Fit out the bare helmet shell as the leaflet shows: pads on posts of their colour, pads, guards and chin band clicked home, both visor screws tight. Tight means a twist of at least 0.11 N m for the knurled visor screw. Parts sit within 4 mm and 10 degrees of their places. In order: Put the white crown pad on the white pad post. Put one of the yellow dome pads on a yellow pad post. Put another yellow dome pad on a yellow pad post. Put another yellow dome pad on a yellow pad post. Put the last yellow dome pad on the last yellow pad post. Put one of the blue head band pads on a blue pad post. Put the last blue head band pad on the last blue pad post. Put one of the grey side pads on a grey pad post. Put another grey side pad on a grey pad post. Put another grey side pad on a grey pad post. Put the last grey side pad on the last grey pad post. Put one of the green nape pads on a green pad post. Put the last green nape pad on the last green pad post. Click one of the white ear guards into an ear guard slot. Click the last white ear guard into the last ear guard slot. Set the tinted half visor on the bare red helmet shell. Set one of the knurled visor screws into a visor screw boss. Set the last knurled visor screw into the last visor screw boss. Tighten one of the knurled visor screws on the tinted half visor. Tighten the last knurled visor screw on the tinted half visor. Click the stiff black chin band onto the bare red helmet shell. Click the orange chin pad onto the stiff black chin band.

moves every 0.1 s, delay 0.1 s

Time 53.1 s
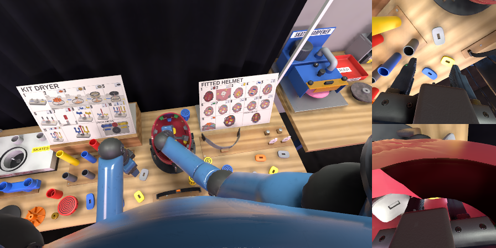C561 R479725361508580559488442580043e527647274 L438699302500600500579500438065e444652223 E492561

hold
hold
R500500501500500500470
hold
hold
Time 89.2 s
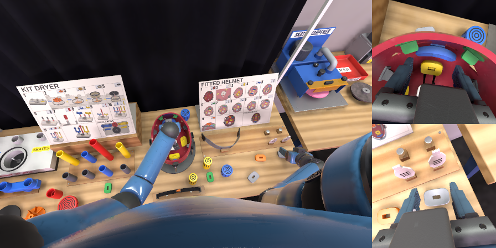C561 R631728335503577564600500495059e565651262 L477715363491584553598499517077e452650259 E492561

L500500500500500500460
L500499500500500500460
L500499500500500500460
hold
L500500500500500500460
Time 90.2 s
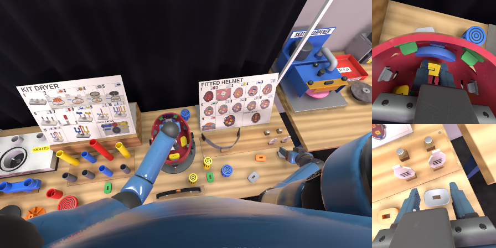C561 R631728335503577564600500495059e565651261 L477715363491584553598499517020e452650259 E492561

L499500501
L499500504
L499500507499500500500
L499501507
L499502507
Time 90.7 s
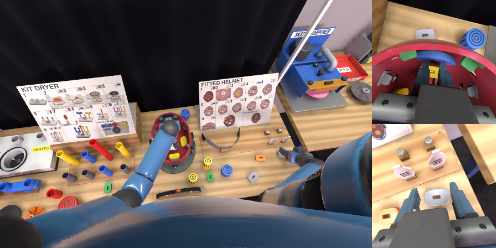C561 R631728335503577564600500495059e565651262 L476715365491585553598499518020e452649261 E492561

L499503506
L498505508
L498506510
L498504513
L497505515
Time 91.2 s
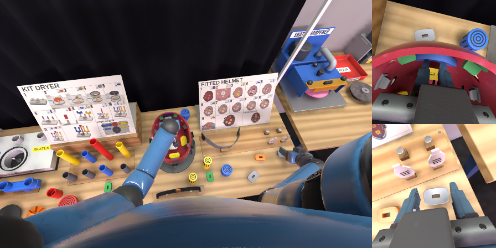C561 R631728336503577564600500495059e565651263 L476717367491585552598500517019e453648265 E492561

L497504516
hold
L497504511
L499503505
L500501499
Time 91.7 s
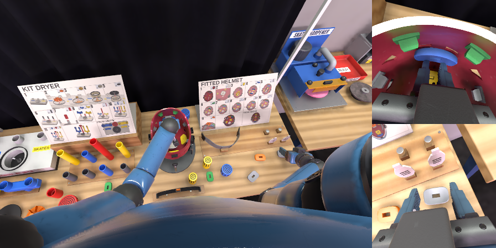C561 R631728336503577564600500495059e565651263 L476716368491585552598500518020e453648266 E492561

L500497496
L501494494
L502494490
L502495490
hold
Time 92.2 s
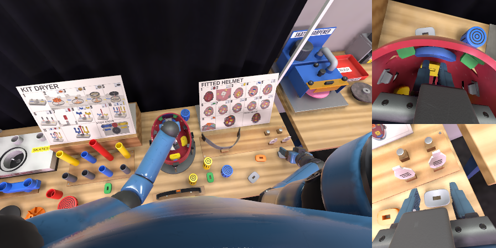C561 R631728335503577564600500495059e565651261 L477715363491585552598500517020e452649260 E492561

hold
hold
hold
hold
L500493491498502501540
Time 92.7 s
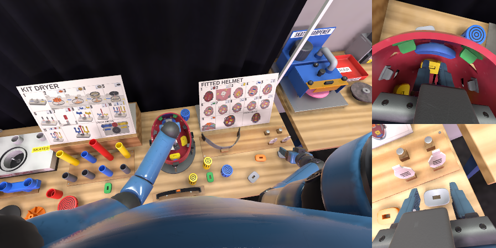C561 R631728335503577564600500495059e565651261 L477714362491585552598500517020e452650259 E492561

L500486481495504504540
L497482469492507508540
L492480459488511511540
L485479452485515514540
L477479448483517517528
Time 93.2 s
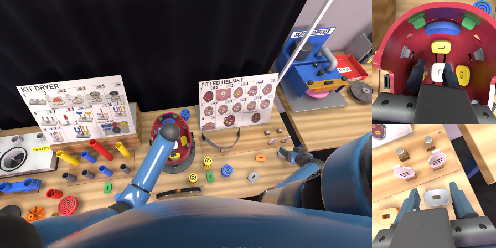C561 R631728335503577564600500495059e565651262 L475706347486590541599515502044e449651252 E492561

L470481449482518519500
L463484451481518520500
L458490454480517520500
L456496457479516520500
L455503459477515520500
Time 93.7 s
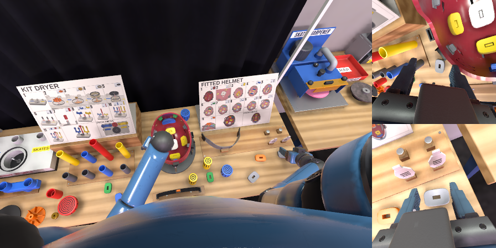C561 R631728335503577564600500495059e565651262 L456698320463591517582541461065e444653239 E492561

L455510460476514520500
L456517461475512518500
L459523462474511517500
L462527460473511515500
L465530459473510513500
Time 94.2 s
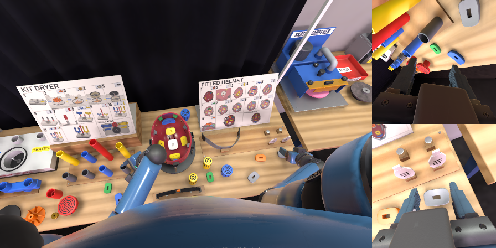C561 R631728335503577564600500495059e565651262 L432706298435575490553536424065e440652231 E492561

L471530460475508511500
L476528463477506509500
L481524468481505506500
L485521473485504504500
L490518480490503503500
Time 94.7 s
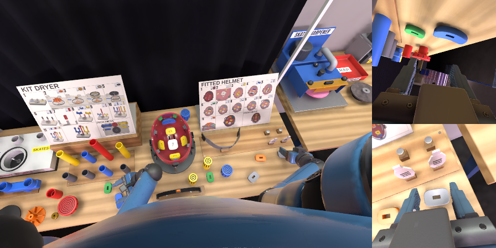C561 R631728335503577564600500495059e565651261 L418722278421554472538507408065e439652228 E492561

L494514487494501502500
L498507494497500500500
L500502499
L500500500500500500500
L500500500
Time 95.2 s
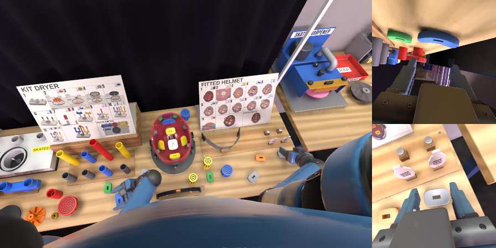C561 R631728335503577564600500495059e565651261 L416727273419550469536500407065e440652229 E492561

hold
L500500500500500500520
hold
hold
hold
L500501500
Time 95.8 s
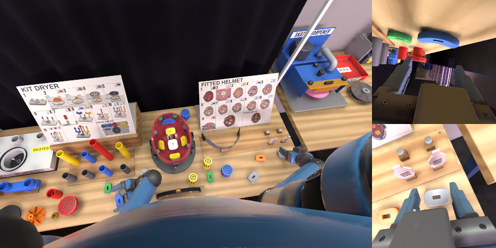C561 R631728335503577564600500495059e565651262 L416727273419550468536500407085e440652230 E492561

L501510500
L502520500500501500500
L501520500
L500516500
L500509500
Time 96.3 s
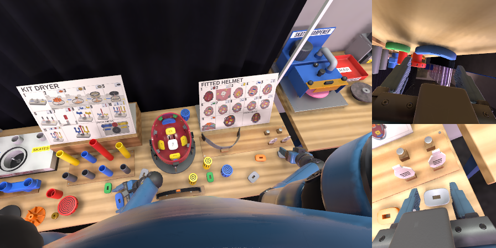C561 R631728335503577564600500495059e565651262 L416733273419549469535500406085e442653234 E492561

hold
hold
hold
hold
R500500500500500500460 L500500500500500500460
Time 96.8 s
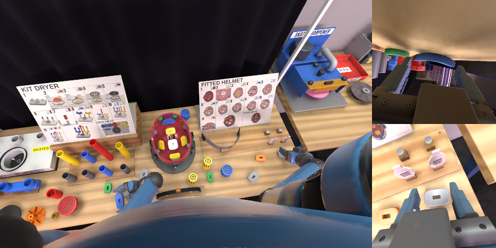C561 R631728335503577564600500495059e565651262 L416736273419550469535500406085e442653236 E492561

R500500500500500500460 L500500500500500500460
R500499500500500500460 L500500500500500500460
L500500500500500500460
R500500500500500500460 L500500500500500500490
R500500500500500500470 L500500500500500500490
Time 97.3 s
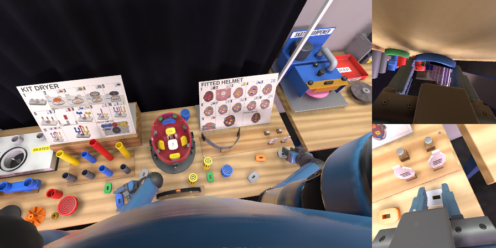C561 R631728335503577564600500495023e565651261 L416736273419550469535500406071e442653236 E492561

R500500500 L500500500500500500490
hold
hold
hold
R492499503500499501500 L500495501500500499500
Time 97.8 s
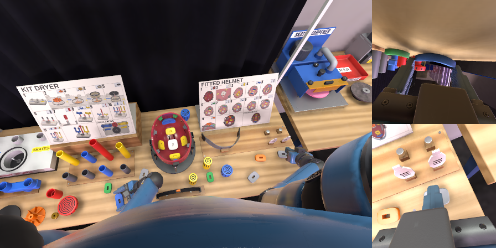C561 R631728335503577564600500495000e565651262 L416736273419550469535500406071e442653236 E492561

R479497509500496502500 L501485504500501498500
R465493509497491504500 L504477513500506496500
R452488503491485506500 L509473526500511493500
R445485492486482506500 L514469535500516491500
R443486482483483507500 L517463540500520490500
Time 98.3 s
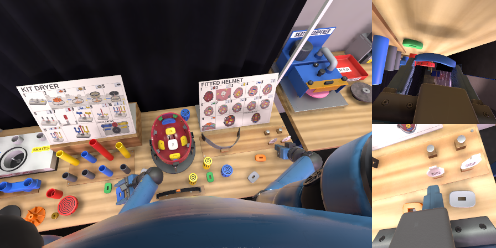C561 R613724338487582555599507512000e560652260 L419725282421557479524497403071e440652230 E492561

R442487477482486508500 L519459540499522489500
R441488475482488509500 L521457537499523490500
R441490475484490510500 L524455535499524491500
R441492476486492510500 L526453532499525492500
R440493477488493509500 L529454529498526492500
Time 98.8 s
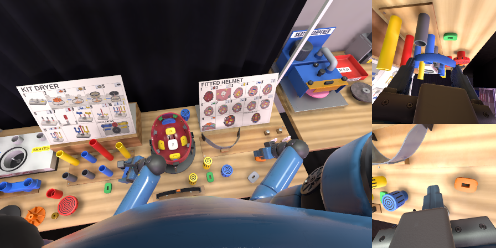C561 R581718325464591522591529529000e551653254 L431701302431572510480495402071e437652225 E492561

R440494478490493509500 L533456526497528492500
R440495479492493510500 L537461524495529492500
R439496480493494511500 L542471521492530491500
R439497481494495511500 L546486519488529491500
R439497481496496511500 L548501518485527491500
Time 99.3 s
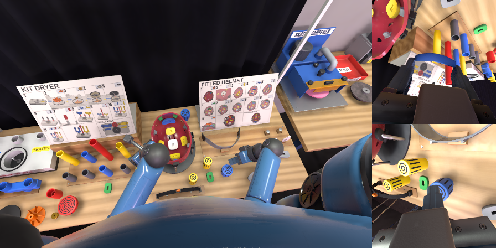C561 R548715313448585501581549533000e545652243 L452681315457584533431493428071e437652228 E492561

R439497481498497513500 L548516517482525491500
R440498482499498514500 L546528515478522490500
R439497482499500515500 L541535514475518489500
R439496483499503516500 L534539512473515488500
R439496486500506518500 L526538510472511488500
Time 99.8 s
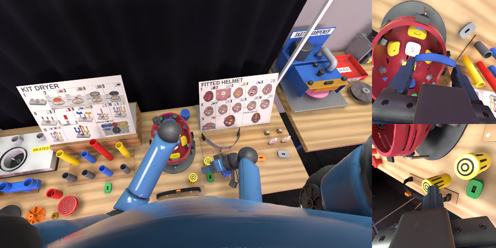C561 R514713303429571496566567534000e546650230 L476694324484598509406488467071e448652247 E492561

R441495491501511519500 L518535508473507488500
R451497498501515517500 L511529505476504488500
R465500507501517514500 L505523502480502488500
R478503514501516510500 L502519499485500490500
R489506516501513506500 L500517497490499493500
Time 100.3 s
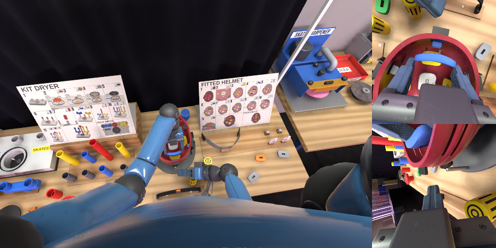C561 R488713302414548515550584521000e556648224 L484710327505593464402498481071e455646271 E492561

R495505514501509503500 L499512497495499496500
hold
R500501501500501500500
hold
hold
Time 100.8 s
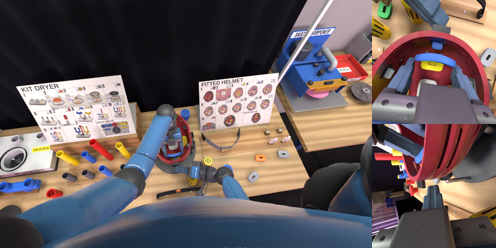C561 R486714306414545525549585517000e558648226 L484714326510590458402502480071e455643276 E492561

R500499503 L502501495501500500500
R500500506 L503502491502499500500
R500500506 L503502490
R500500505 L502501491
L501500494
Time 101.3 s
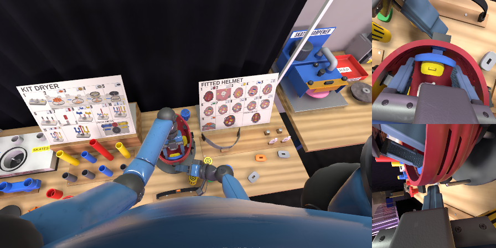C561 R486714308414545525549585517000e558649227 L485715322511591460402502479071e454645272 E492561

hold
hold
L500500500500500499510
L500500500500500499506
hold
hold
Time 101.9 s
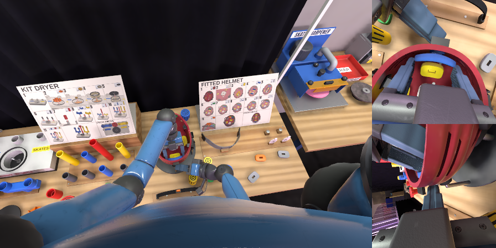C561 R486715309414545525549585517000e557649228 L485715322511591460402503479071e454646270 E492561

hold
L499500504
L498499508
L499499507
hold
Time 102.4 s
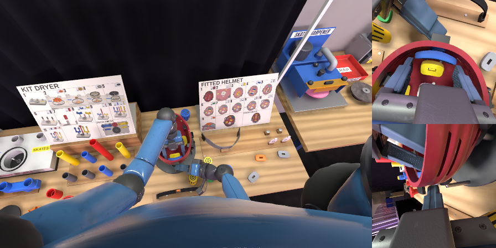C561 R486714309414545525549585517000e557649228 L484715323511591460402503479077e454645272 E492561

hold
hold
L500500499500500500460
L500500500500500500460
L500500500500500500460
hold
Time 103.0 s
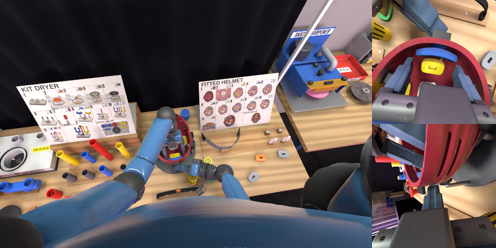C561 R486714309414545525549585517000e557649228 L484715324511591460402503479077e454645273 E492561

hold
L500499500500500500460
L500499500500500500469
hold
hold
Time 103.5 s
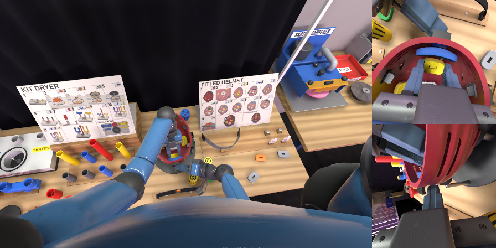C561 R486715309414545525549585517000e557649228 L484715324511591460402503479037e454645273 E492561

hold
L500500497501500501500
R500500501 L501499493
R499500503 L502499490
R498500504 L502501491
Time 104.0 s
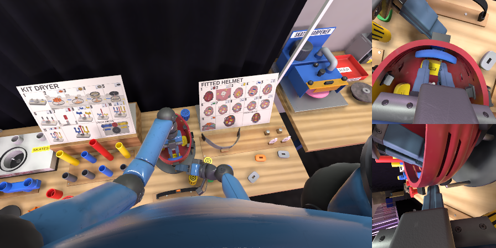C561 R486715309414545525549585517000e557649228 L485715322511591461402502479020e454646271 E492561

R497500505 L502503492
R497499508 L502504489
R497498510 L502504487
R496497512 L502505486
R496496513 L502505485
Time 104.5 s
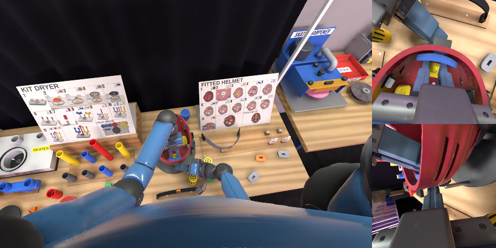C561 R486716309414546522549585516000e557649229 L485715321511592463402503479020e453647268 E492561

hold
R498495511 L501504489
R499494507 L500502495
R501495503 L499501501
R503497498 L498499506
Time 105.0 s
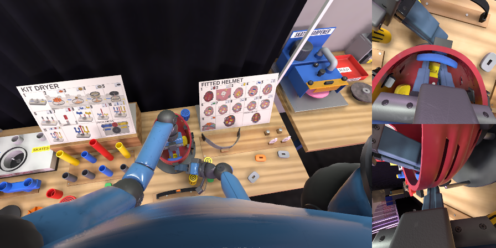C561 R486715309414546522549585516000e557649229 L485715322511592463402503479020e454647269 E492561

R503499495 L498498508
R501500496 L499498506
L500499502
hold
hold
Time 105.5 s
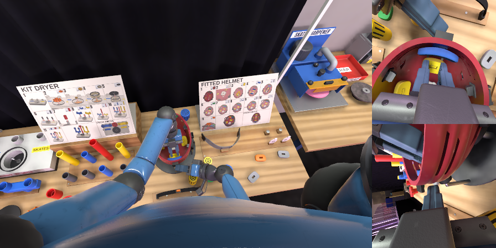C561 R486715308414545525549585517000e557649227 L484714324511591461402503479020e454645273 E492561

R498500502500501500500 L500500495500501500500
R497499504501502499500 L500501490500503500500
R496499506501502499500 L501502489
R497500506500501500500 L502502491
R497500508 L502503489
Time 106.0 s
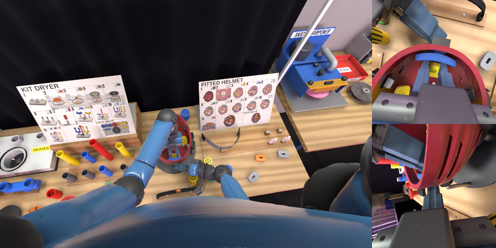C561 R485715309415546526550585516000e558649228 L485715322510592462402503482020e454646270 E492561

R497498511 L502505487
R496497514 L502506485
R496496516 L502506483
hold
R498495515 L502505485
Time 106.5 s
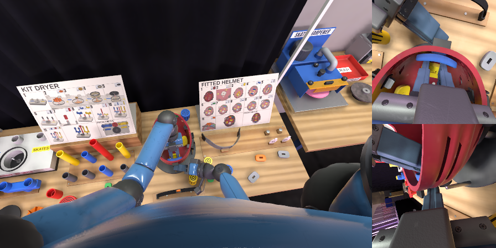C561 R485716309415546523550585515000e558649229 L485715321510593464402503482019e454647268 E492561

R499495511 L501504491
R501495506 L500502498
R502495501 L499500504
R503497496 L498497509
R503499495 L498497508
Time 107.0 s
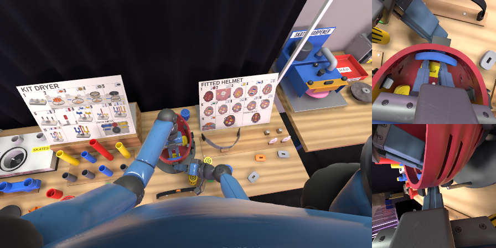C561 R485715309415545526550585516000e558649228 L484715323509592461402503482020e454646270 E492561

hold
R500500499
hold
hold
hold
R501493493499499500540 L500493503502496501480
